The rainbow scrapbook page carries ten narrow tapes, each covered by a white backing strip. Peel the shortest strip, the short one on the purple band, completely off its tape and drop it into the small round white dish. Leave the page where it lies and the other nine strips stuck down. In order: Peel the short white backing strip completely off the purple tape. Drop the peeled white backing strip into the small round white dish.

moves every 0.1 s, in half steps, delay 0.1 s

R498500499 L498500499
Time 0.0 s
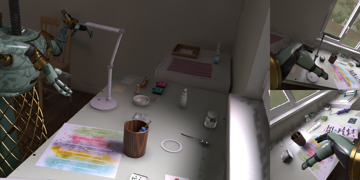C525 R444619503574557537521532408080t513490603i518589604m503590605e369577472 L436600617509538408401507493081t513510603i518411604m503411605e390638658

Rm500499500
Ri498500500m500484499
Ri496500500m500463488
Ri496500500m501453468
Ri497500500m502464463
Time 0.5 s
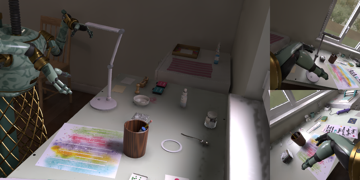C525 R444619503574557537521532408069t513490603i515589604m504553593e369577472 L436600617509538408401507493081t513510603i518411604m503411605e390638658

Rm501483472
hold
Rm500498494
Rt500501500m500500496
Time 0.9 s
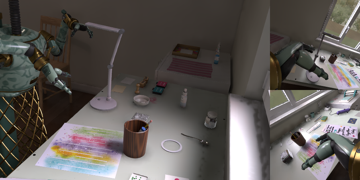C525 R444619503574557537521532408060t513489603i513589604m505536565e369577472 L436600617509538408401507493081t513510603i518411604m503411605e390638658

R505508495499500504500t500508501i500492501
R515522486494500512500t500511498i500489497
R529540477490500519500t500514492i500487491
R545558471488502526500t500513487i500488487
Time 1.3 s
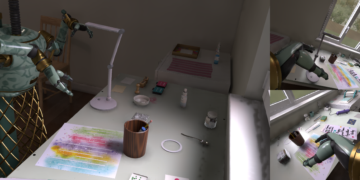C525 R448625500569564534519530406042t513501602i513576602m505537562e373577473 L435600617509538408401507493081t513510603i518411604m503411605e390638658

R552568467487502532500t500510489i500490490
R552572467487502532500t500510493i500490495
R547574471487502532500t501509497i501490498
R543576472487500532500t501511499i501488500
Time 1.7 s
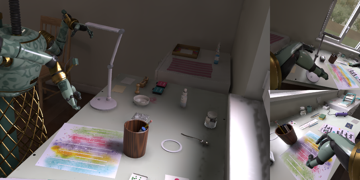C525 R459641493551582526511524404023t513514591i513563592m505537562e390578480 L436600617509538408401507493081t513510603i518411604m503411605e390638658

R537576473487500532500t501510500i501490500
R530574472485500530500i501495500
R525572476485500530500i500497500
R519570477485500530500t500499500
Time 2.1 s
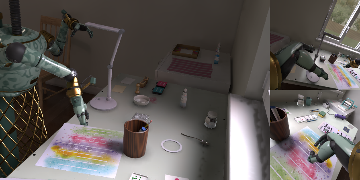C525 R466658487529594517506516401009t514524591i515555592m505536562e405588488 L436600617509538408401507493081t513510603i518411604m503411605e390638658

R511564479484498526500t500499498i501493497m500500499
R504556483485498524500t500499500i500499500m501500500
R499546486486498520500t501504498i501496498
R497538488488498517500t501510497i501492497m500500498
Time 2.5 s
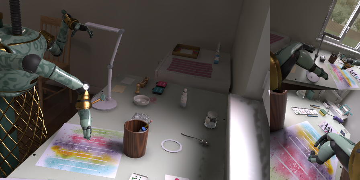C525 R468671483510599506505506400007t514524590i515551591m506536562e413600496 L436600617509538408401507493081t513510603i518411604m503411605e390638658

R498532490491498514500t500501500i500499500m500500501
R496524493494498510500t499499501i499504502
R497516495495500505500t500497502
R497508497497500503500t500499501
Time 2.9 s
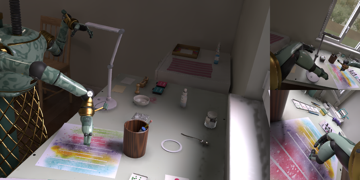C525 R468677481501600501506501400005t514526590i515551591m506536563e415607500 L436600617509538408401507493081t513510603i518411604m503411605e390638658

R496504499
hold
R496500499500500500500
hold
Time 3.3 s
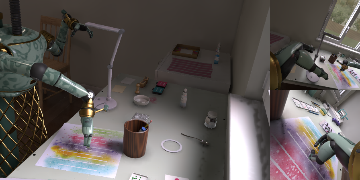C525 R467677481500600500506500400006t515526590i515553592m506536563e415608500 L436600617509538408401507493081t513510603i518411604m503411605e390638658

hold
R495508497
R496522493500502500500
R498526492
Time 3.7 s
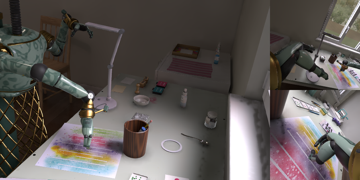C525 R467680481500600500505500400006t515526590i515553592m506536563e415610501 L436600617509538408401507493081t513510603i518411604m503411605e390638658

R497520497
R496514501
R496510501
R496506499
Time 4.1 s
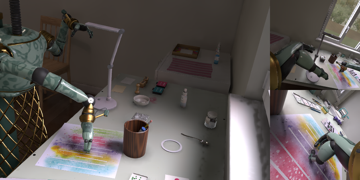C525 R468683480500600500505500400006t515526590i515553592m506536563e416614503 L436600617509538408400507493081t513510603i518411604m503411605e390638658

R496504499t500502500i500499500
R495502497t500506500i501495500
R495502495
R497502495i500495500
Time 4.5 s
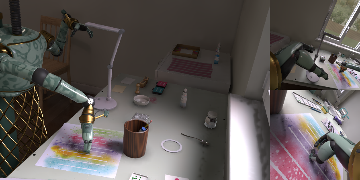C525 R468684480500600500505500400000t515530591i515550591m506536563e415615503 L436600617509538408401507493081t513510603i518411604m503411605e390638658

R497502497i500495500
R497502497t500502500i500496500
R497502495t500503500i501495500
R495502495t500503500
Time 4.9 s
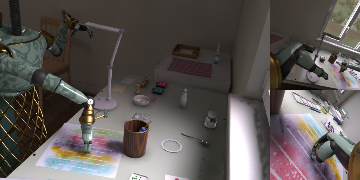C525 R468684479500600500505500400000t515533591i516545591m506536563e415615503 L436600617509538408401507493081t513510603i518411604m503411605e390638658

R495500497t500504500i501496500
R497500497t500504500i500496499
Rt500505500i500495499
R496500499
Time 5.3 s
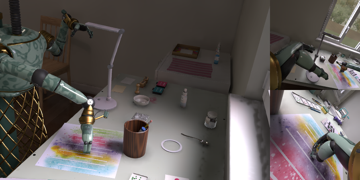C525 R468683478500600500505500400000t514535591i516543592m506536563e415615502 L436600617509538408401507493081t513510603i518411604m503411605e390638658

Rt501506499i501496498
R496498499t501503497i501497497
R496492499t502507495i502494495m500500498
R500486500t502510494i502491494m500500497
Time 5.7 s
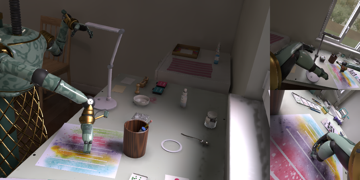C525 R468683478500600500505500400000t514535591i518543592m506536562e415614502 L436600617509538408400507493081t513510603i518411604m503411605e390638658

R505480503i500491494
R505484503t502509495m500500497
Rt503506497i500495497m500500497
R496498501
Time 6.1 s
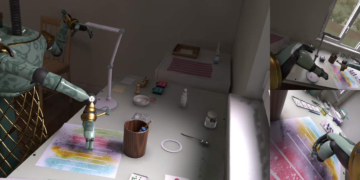C525 R470680479500600500505500400000t512536591i517543592m506536558e416614503 L436600617509538408400507493081t513510603i518411604m503411605e390638658

Rm500500497
Rt502503498i500497498
Rt502502499i500498499m500501499
Rm500500502
Rt502502498i501498498
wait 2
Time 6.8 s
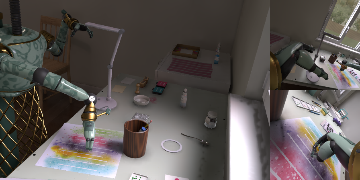C525 R470680479500600500505500400000t513535591i516543592m506536558e416614503 L436600617509538408401507493081t513510603i518411604m503411605e390638658

R490500502
R487502507t501501499i500500499m500500501
R485502508t501495499i500506500m500500502
R487502505t501490500i499510501m500500504
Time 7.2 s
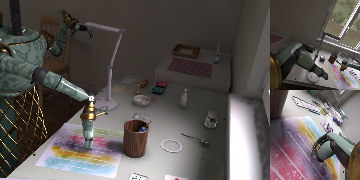C525 R468680480500600500505500400000t514534590i517545591m506536559e416612502 L436600617509538408400507493081t513510603i518411604m503411605e390638658

R490506502t500490500i498510501
R494508501i499506500
R496508499t500497500
R496508499
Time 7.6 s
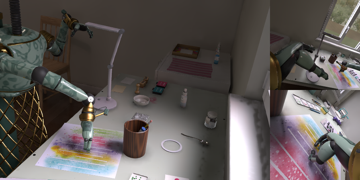C525 R468682480500600500505500400008t514525590i515554592m506536562e415613502 L436600617509538408401507493081t513510603i518411604m503411605e390638658

R496508499t500501500
R496508499i499499500
R496506499t500501500
R496504501
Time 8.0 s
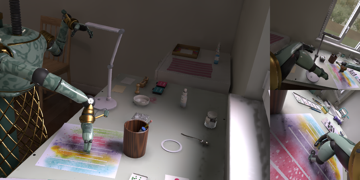C525 R468684480500600500505500400007t514525590i515554591m506536562e416615503 L436600617509538408401507493081t513510603i518411604m503411605e390638658

Ri500499500
hold
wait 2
R494504499t500503500i500496500
R495504497t500504500
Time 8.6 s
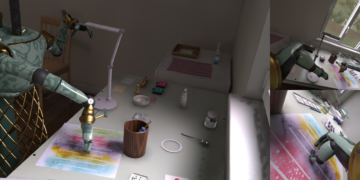C525 R468684480500600500505500400006t514526590i515553591m506536562e415615503 L436600617509538408401507493081t513510603i518411604m503411605e390638658

R495504497i500500501
R495504497
R495504495t501502500
R496502493
